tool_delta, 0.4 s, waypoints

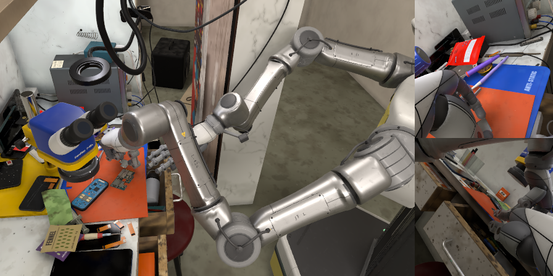R -27 665 651, -31 94 -14, -76 -34 -55, 38, tips 30 105 101, 28 152 109, 5 165 110, -19 157 105. L -182 611 618, 4 99 10, 86 2 -51, 10, tips 17 -32 122, 18 -68 123, 7 -49 68, -11 -46 60. Camera 1360, 4 64 77, 100 -7 0

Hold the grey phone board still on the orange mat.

R500499501500500500501t500500500i500503496m500500500r500499501 L500500500500500500490t500492497i501507497m500501501r500500500
